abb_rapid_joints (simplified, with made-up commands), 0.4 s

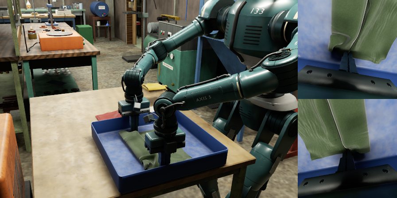R joints 59 18 -74 71 60 -86 -37, 514 -94 19, -1 -1 -100, 100 -6 -1, 2. L joints 77 27 -104 71 85 -67 -49, 532 168 19, 0 0 -100, -100 8 0, 2. Torso joints 439. Base. Camera 891 757 518, -43 -83 -37, -89 45 2
T_ROB_R: MoveAbsJ [58.6,18.4,-73.6,71.0,60.3,-85.8,-37.2], v10, fine, tool0;
T_ROB_R: g_MoveTo 1.7;
T_ROB_L: MoveAbsJ [77.0,27.1,-104.4,70.7,85.2,-67.2,-48.5], v10, fine, tool0;
T_ROB_L: g_MoveTo 1.7;
Set_torso [438.5];
Set_base [0.0,0.0,0.0];

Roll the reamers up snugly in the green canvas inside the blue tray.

T_ROB_R: MoveAbsJ [59.3,17.3,-73.5,67.9,60.3,-85.5,-38.8], v40, fine, tool0;
T_ROB_R: g_MoveTo 2.9;
T_ROB_L: MoveAbsJ [76.8,25.7,-104.0,67.8,85.6,-67.6,-50.1], v30, fine, tool0;
T_ROB_L: g_MoveTo 2.9;
